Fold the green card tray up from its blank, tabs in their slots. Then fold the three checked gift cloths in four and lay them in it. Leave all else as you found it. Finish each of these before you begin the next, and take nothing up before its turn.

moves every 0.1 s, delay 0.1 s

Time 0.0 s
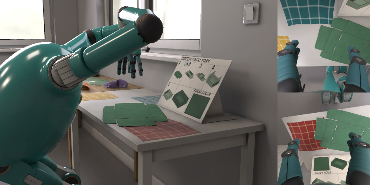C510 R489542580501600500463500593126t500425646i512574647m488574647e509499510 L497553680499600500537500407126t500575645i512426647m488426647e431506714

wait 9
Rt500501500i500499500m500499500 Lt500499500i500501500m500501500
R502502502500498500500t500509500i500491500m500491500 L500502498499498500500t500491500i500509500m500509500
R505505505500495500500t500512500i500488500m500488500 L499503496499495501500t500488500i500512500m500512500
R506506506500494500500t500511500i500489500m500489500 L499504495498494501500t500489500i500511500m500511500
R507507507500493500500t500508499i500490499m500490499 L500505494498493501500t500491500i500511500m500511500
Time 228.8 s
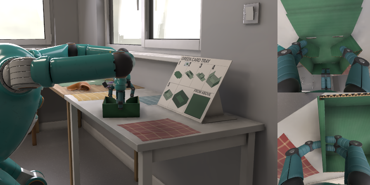C510 R480587608500600500495500600004t500488628i512510630m488509630e485530534 L478585660498594467600500493088t500553646i512448647m488448647e407524697

L500499515
L500498516
L500498515500499500500e497497502
L500497516e497496500
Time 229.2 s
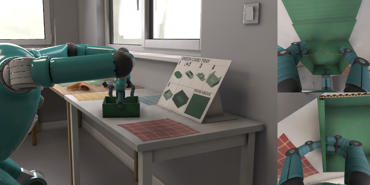C510 R480587608500600500495500600004t500488628i512510630m488509630e485530534 L478585666498594466600500493089t500553646i512447646m488447647e405525698

L500495516500498500500t500501499i500499500
L500495516500496500500
L500492515500495500500
L499491514500496500500t500501500
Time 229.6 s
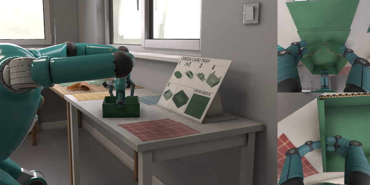C510 R480587608500600500495500600004t500488628i512510630m488509630e485530534 L478582673499594466600500497090t500554645i512447646m488447647e404523699

L500490513500496500500
L500490512500496500500
L499490511500497500500
L499490510500497500500
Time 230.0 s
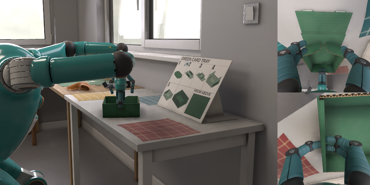C510 R480587608500600500495500600004t500488628i512510630m488509630e485530534 L477578678501594466600500503091t500555645i512447646m488447647e402522700

L499491509500497500500
L500492507500498500500
L500496504
Rt500513493i500487492m500488493
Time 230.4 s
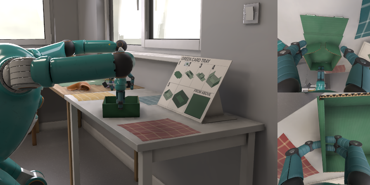C510 R480587608500600500495500600004t500488628i512510630m488509630e485530534 L477574682502594466600500507091t500555645i512447646m488447647e401521700

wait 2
Lt500501501i500499501m500498500
Lt500506501i500494501m500493500
Lt500513501i500487501m500486500
Lt500517500i500488501m500486500
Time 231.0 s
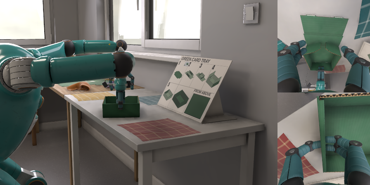C510 R480587608500600500495500600004t500488628i512510630m488509630e485530534 L477574682502594466600500506098t500558646i512443647m488443647e401521700

Lt500511500i500485499m500485499
hold
Lt500504499
hold
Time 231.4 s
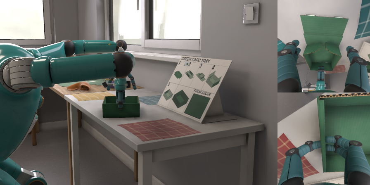C510 R480587608500600500495500600004t500488628i512510630m488509630e485530534 L477574682502594466600500506126t500572646i512427647m488426646e401521700

hold
L501499500500496501500t500495500i500505500m500506500
R500503500501500500500 L501498500500493502500
L500498500500492503500i500505500m500505500
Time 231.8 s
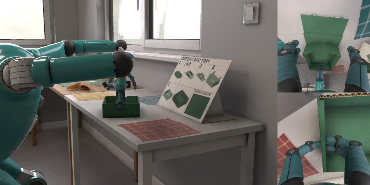C510 R480587608500600500495500600004t500488628i512510630m488509630e485530534 L477574682503594466599501510126t500572646i512429647m488429647e401521700

L500498501500491504500t500496500i500505500m500505500
L500498501500489504500t500497500i500505500
R500503499 L500498500500488504500t500497500
R500503499501499500500 L500498501500488504500t500501500i500501500
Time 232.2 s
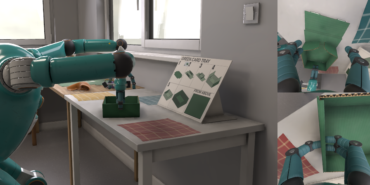C510 R480587608500600501495499600004t500488628i512510630m488509630e485530534 L477573682502594467597506525115t500567646i512435647m488435647e401520700

L500498501500488504500t500494502i500505501m500505501
L500497501500487504500t500499500i500500499m500501500
R500503499501500500500 L500498501500486504500t500494501i500505501m500504501
L500498501500485505500t500501498i500498499m500498499
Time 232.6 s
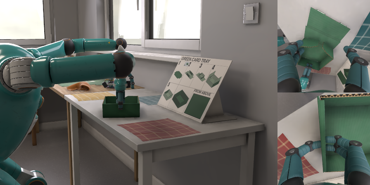C510 R480587608500600502494498600004t500488628i512510630m488509630e485530533 L477572682503594467590512543109t500564647i512438647m488438647e400519700

L500498501500485505500t500501499i500498500
L500498502501485505500e499495499
R500503499501500501500 L500499502501485505500
L500499502500484505500
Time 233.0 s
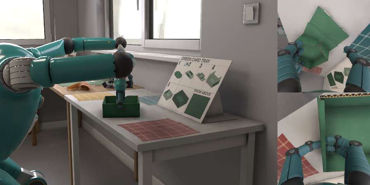C510 R480587608500600503495497600004t500488628i512510630m488509630e485531532 L477571683503595469577518562111t500564646i512436647m488436646e400517700

R500503499501500500500 L500499502500484505500
L500499502500484505500
R500503499501499500500 L500499502500484506500
L500499502500484506500
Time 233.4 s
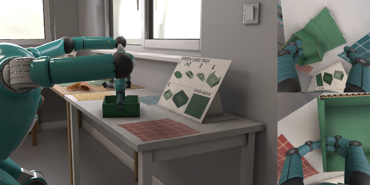C510 R480587608500600505495495600004t500488628i512510630m488509630e485531531 L477571684503595470558523578112t500565646i512436647m488436646e400516700

R500503499501500500500 L500500502500484505500
L500500503500484505500
R500503499501500501500 L500500503500484505500e501494498
L500500502500485505500
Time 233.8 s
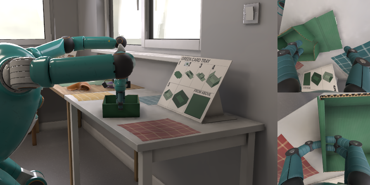C510 R480587608500600506495494600004t500488628i512510630m488509630e485531530 L477570685503596471535527590112t500565646i512436647m488436646e400516699

R500503499501500500500 L500500502501485505500
L500500503500485505500
R500503499501499500500 L500500503500486505500
L500500502500487504500
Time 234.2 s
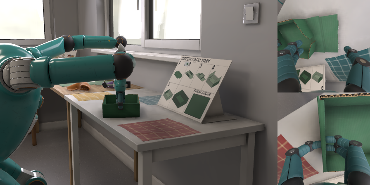C510 R480587608500600507495493600004t500488628i512510630m488509630e485531529 L477570686502596472512528595112t500565646i512436647m488436646e400514698

L501501502500488504500
R500503499501500500500 L500506502500491503500
L500513502500495502500
L500523503
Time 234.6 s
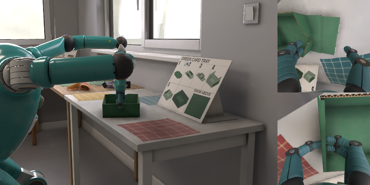C510 R480587608500600509494491599004t500488628i512510630m488509630e485531529 L477572687501596472496528596112t500565646i512436647m488436646e401514698

R500503499500500501500 L501530503
L501532503
L500528502
L500517501
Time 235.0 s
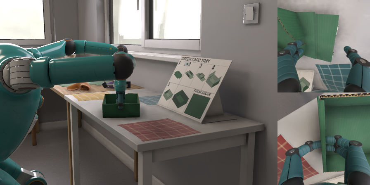C510 R480587608500600509495491599004t500488628i512510630m488509630e485532528 L477584688501596472495528596112t500565646i512436647m488436646e402519699

L500506501
hold
hold
L500500500
hold
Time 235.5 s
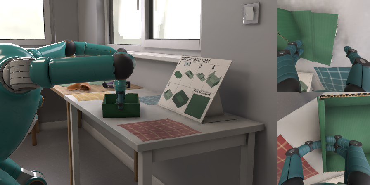C510 R480587608500600509494491599004t500488628i512510630m488509630e485532528 L477587688501596472495528596112t500565646i512436647m488436646e402521700

R500503499501500500500 L500500499
L500500498
R500503499501500500500 L501500497
R500503499502500500500 L501501496
R500503498 L500501495
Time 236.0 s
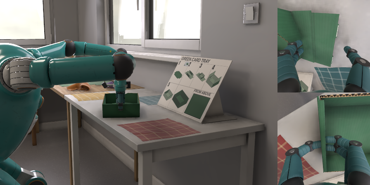C510 R480587607500599510495490599004t500488628i512510630m488509630e485532527 L477587687501596472495528596112t500565646i512436647m488436646e402520700

R500503498502500501500t500512494 L500501494
R500503499502500501500 L500500494
L500500494
R500503499501499500500 L500501495501500500500
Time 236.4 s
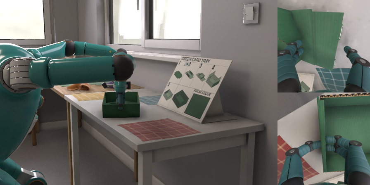C510 R480587607499599514495486599004t500488629i512509630m488509630e485532525 L477587685501596472495528596112t500565646i512436647m488436646e402520700

L500501495
L501501494
L501501494
L500501494
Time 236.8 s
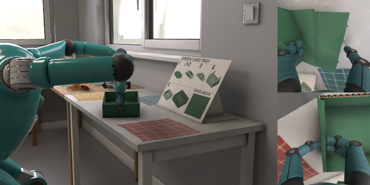C510 R480587607499599515494485599004t500488629i512510630m488509630e486532524 L477588683501596473495527596112t500565646i512436647m488436646e402520699

L500500495
R500503500500500500500 L500500496
L500501496
L500501496
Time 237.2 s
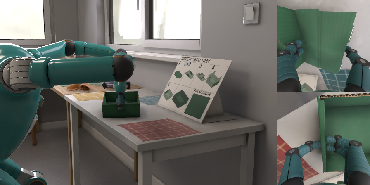C510 R480587607499599515494485599004t500488629i512510630m488509630e486532524 L477588680501596473495527596112t500565646i512436647m488436646e402520699

hold
hold
hold
R500503500499500500500
L501501499501500500500
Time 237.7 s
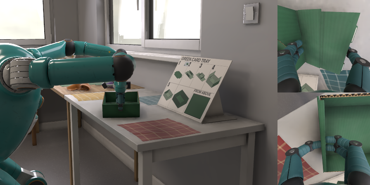C510 R480587607499599515494485599004t500488629i512510630m488509630e486532524 L477588679501596473495527596111t500565646i512436647m488436646e402520699

R500504500498500500500 L501502498502501500500
R500504500497500500500 L501501498503501500500
R500504501497500500500 L501501498503500500500
R500505501497500500500 L501501498502500500500
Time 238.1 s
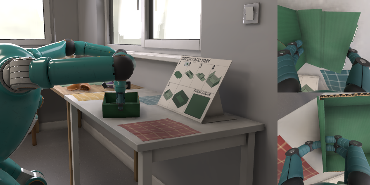C510 R480587607500599512495488599004t500488629i512509630m488509630e485532526 L477588679501597475496525597112t500565646i512436647m488436646e402519699

R500505501497500500500 L501501499503500500500
R500505501497500500500 L501501499503500500500
R500506501497499501500e499497508 L501501499503500500500
R500506501496499501500e499497509 L500501499503500500500
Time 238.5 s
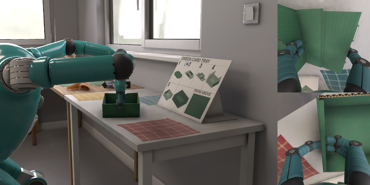C510 R480587608500600508495492600004t500488629i512509629m488509630e485532528 L477589678501598479496521598112t500566645i512436647m488436646e403519698

R500507501496500500500 L500500499503500500500
R500507501497500500500 L500501500503500500500
R500507501497500500500 L501500500503500500500
R500507501496500500500 L501500500503500500500
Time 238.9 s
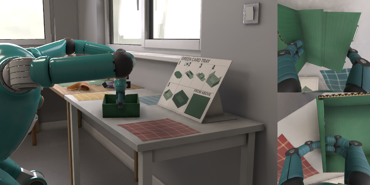C510 R480587608500600504494496600004t500488628i512509629m488509629e485530531 L477589678501599484496516599113t500566645i512436647m488436646e403518698

R500508501
R500508501497500500500 L501501500502500501500
R500508501 L500501500502500501500t500498500
R500508501497499501500 L500500501502500500500
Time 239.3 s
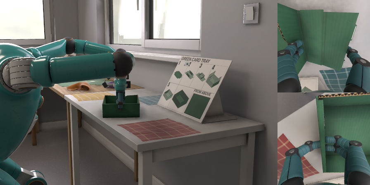C510 R480587608500600500495500600004t500488628i512509629m488509629e485530534 L477589678501599487496513599113t500566645i512436647m488436646e404517698

hold
R500508500499500500500
L501501500t500499501
hold
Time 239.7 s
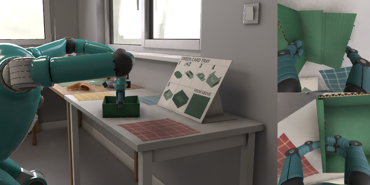C510 R480587608500600498494502600004t500487628i512509629m488509629e484530535 L477589679501599489496511599112t500565645i512436647m488436646e403517698

hold
hold
L501499499502500500500t500499500e503494497
L501498497504500500500
L501496496505500501500
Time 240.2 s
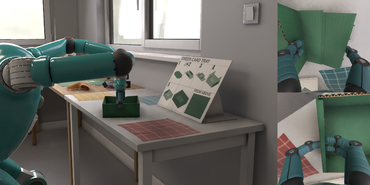C510 R480587608500600498495502600004t500487628i512509629m488509629e484530535 L477589679501600490496510599112t500565646i512436647m488436646e404516697

L501496496505500501500
L501496495506500501500
L501496495507500500500
L501495494507500500500
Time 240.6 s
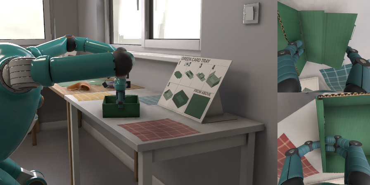C510 R480587608500600498495502600004t500487628i512509629m488509629e484529535 L477587677500600498495502600113t500566645i512436647m488436646e405513695

L501495494507500501500t500497501
L501496494508500501500t500496501
L501496494508500500500
L501496494508500500500
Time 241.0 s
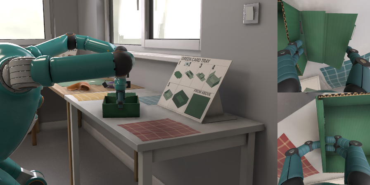C510 R480587608500600499495501600004t500487628i512509629m488509629e484529535 L477585675499600509495491599114t500567645i512436647m488436646e407511693

L501496494508500501500t500495501
L501496494508500501500
L501496494508500500500
L501497493507500501500
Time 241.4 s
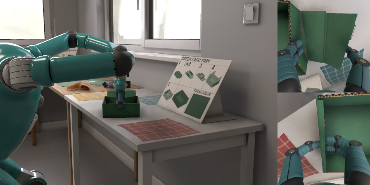C510 R480587608500600498495502600004t500487628i512509629m488509629e484529535 L477583674499598521496479598113t500566645i512436647m488436646e410508690

L501497493507500501500t500496501
L501497494506500500500
L501498494506500500500
L501499495505500501500t500495501
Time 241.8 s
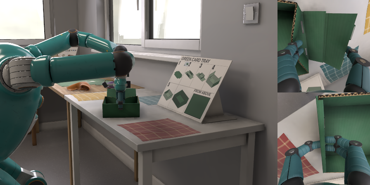C510 R480587608500600498495502600004t500487628i512509629m488509629e484529535 L477582672499595530496470595112t500565645i512436647m488436646e413506686

L501499495504500501500
Lm500500501
hold
hold
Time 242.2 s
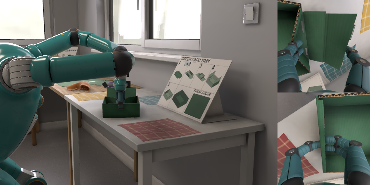C510 R480587608500600498495502600004t500487628i512509629m488509629e484529535 L477581670498593536496464593112t500565646i512436647m488436647e415505684

L501497493
L502493488498500500500
L502492486497500500500t500496501m500499500
L501493488495500500500m500499499
